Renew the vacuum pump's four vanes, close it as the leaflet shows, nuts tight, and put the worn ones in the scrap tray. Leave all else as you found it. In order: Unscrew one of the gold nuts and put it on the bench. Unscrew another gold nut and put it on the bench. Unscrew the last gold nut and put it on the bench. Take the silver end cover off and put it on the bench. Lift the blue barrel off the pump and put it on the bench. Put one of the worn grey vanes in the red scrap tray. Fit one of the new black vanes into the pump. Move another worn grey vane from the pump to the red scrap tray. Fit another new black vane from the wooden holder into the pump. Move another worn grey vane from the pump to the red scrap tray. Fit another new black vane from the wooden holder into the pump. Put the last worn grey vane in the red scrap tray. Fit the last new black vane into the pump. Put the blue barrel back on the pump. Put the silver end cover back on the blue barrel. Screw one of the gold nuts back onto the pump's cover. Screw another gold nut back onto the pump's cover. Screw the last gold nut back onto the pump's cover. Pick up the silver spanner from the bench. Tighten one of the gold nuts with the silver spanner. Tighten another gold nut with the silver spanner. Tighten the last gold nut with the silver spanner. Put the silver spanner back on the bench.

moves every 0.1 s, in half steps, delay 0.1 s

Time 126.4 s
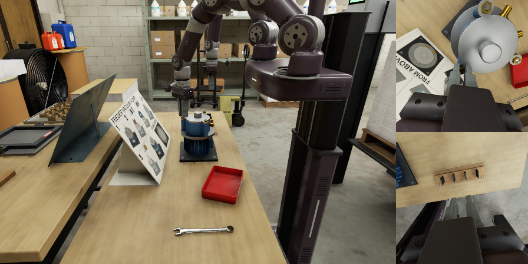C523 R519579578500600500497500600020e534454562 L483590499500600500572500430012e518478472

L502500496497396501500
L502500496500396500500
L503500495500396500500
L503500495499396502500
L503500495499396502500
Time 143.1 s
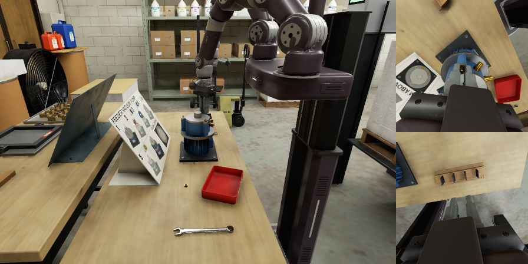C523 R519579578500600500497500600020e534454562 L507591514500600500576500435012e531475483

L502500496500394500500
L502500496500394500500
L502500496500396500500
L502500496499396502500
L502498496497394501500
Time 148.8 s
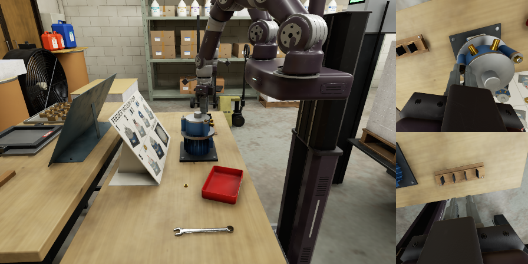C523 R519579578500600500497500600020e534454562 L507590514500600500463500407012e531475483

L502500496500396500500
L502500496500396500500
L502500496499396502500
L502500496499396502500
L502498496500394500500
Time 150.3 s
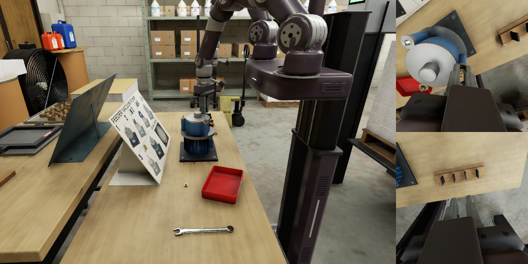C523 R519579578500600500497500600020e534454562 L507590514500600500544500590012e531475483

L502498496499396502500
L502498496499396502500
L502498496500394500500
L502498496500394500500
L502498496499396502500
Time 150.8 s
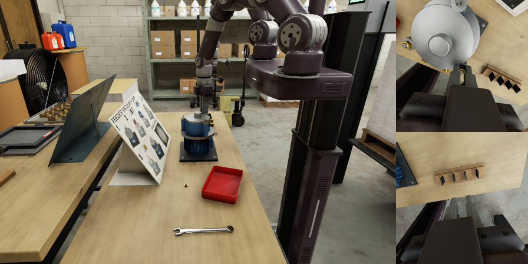C523 R519579578500600500497500600020e534454562 L507590514500600500457500590012e531475483

L502498496499396502500
L502498496499394502500
L502498496499394502500
L502498496499402502510
L502498496500440500508
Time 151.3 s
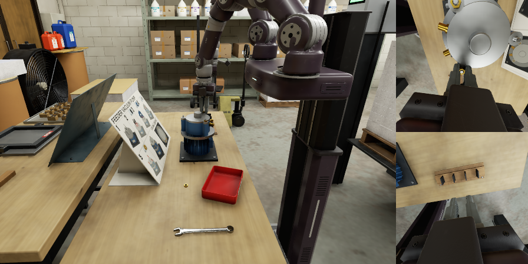C523 R519579578500600500497500600020e534454562 L507590514500600500401500512012e531475483

L503498499500480500500
L503498499
L503498499499508502500
L501498498500546500500
L501498498500586500500
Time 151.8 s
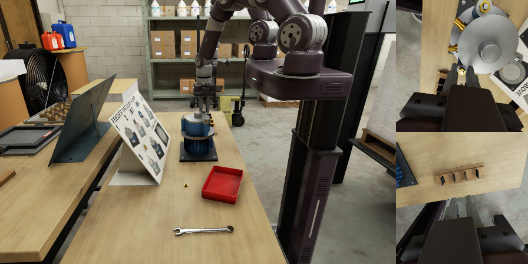C523 R519579578500600500497500600020e534454562 L507590514500600500401500487020e531475483

L501500498500602500500
L504498497501604498500
L504498497501606498500
L501498498500606500500
L501498498500606500500
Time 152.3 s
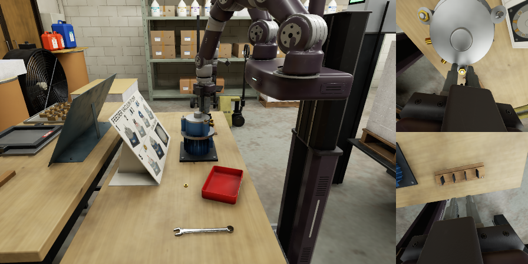C523 R519579578500600500497500600020e534454562 L507590514500600499437501578020e531475483

L503498499501604498500
L503498499501604498500
L501498498501606498500
L502498496500604500500
L502500496500604500500
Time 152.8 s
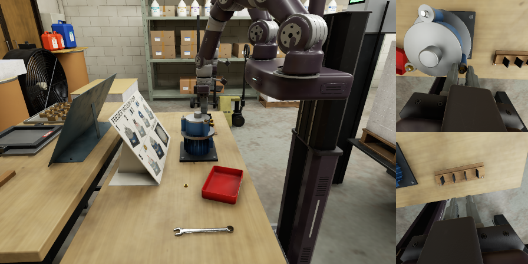C523 R519579578500600500497500600020e534454562 L507590514500600500523500597020e531475483

L503500499501606498500
L503498499501606498500
L501498498502604501500
L502498496502604501500
L504498497500604500500
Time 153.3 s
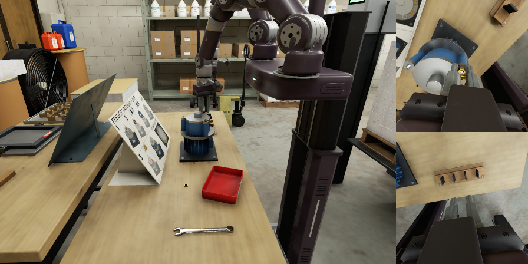C523 R519579578500600500497500600020e534454562 L507590514500600500594500533020e531475483

L503498499500604500500
L501498498500606500500
L502498496500606500500
L504498497500604500500
L503498499500604500500
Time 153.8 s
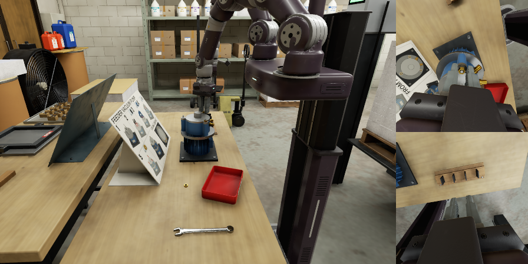C523 R519579578500600500497500600020e534454562 L507590514500600500578500438020e531475483

L501498498501606498500
L501498498501606498500
L501498498502604501500
L504498497502596501500
L504498497500560500500
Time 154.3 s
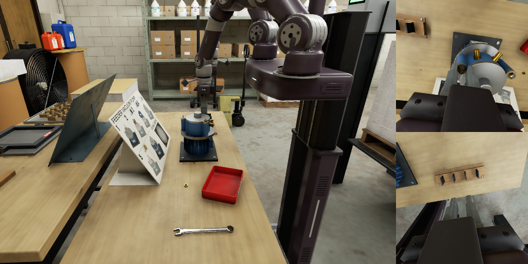C523 R519579578500600500497500600020e534454562 L507590514500600500481500402020e531475483

L503500499500522500500
hold
L501498498500498500480
L502498496
hold
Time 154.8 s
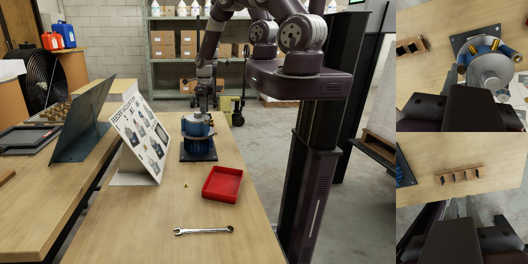C523 R519579578500600500497500600020e534454562 L507590514500600500463500407012e531475483

hold
hold
hold
L502498496500456500500
L502498496500410500500
L502498496499396502500
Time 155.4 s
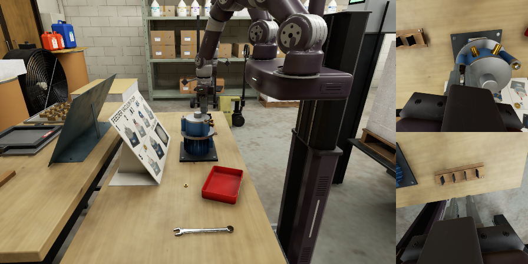C523 R519579578500600500497500600020e534454562 L507590514500600500486500401012e531475483

L502498496499396502500
L502498496499396502500
L502498496500396500500
L502498496500396500500
L502498496499394502500
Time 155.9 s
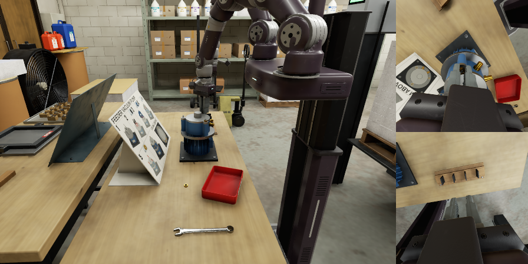C523 R519579578500600500497500600020e534454562 L507590514500600501576500435012e531475483

L502498496499394502500
L502498496500396500500
L502498496500396500500
L502498496500394500500
L502498496500394500500
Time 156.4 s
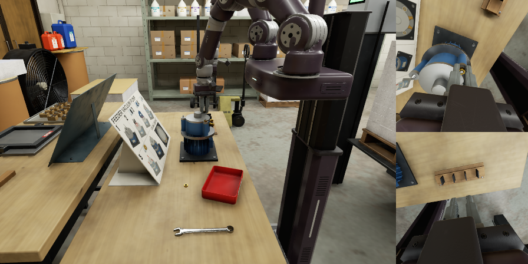C523 R519579578500600500497500600020e534454562 L507590514500600500595500530012e531475483

L502498496500396500500
L502498496498396499500
L502498496498394499500
L502498496499394502500
L502498496499396502500
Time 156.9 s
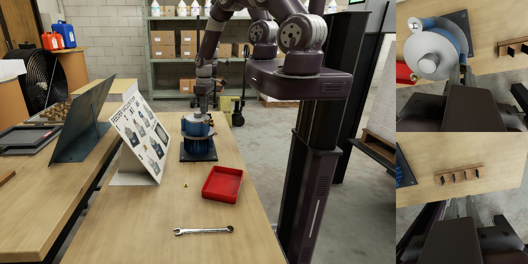C523 R519579578500600500497500600020e534454562 L507590514500600500525500597012e531475483

L502498496499396502500
L502498496499394502500
L502498496500394500500
L502498496500396500500
L502498496499396502500
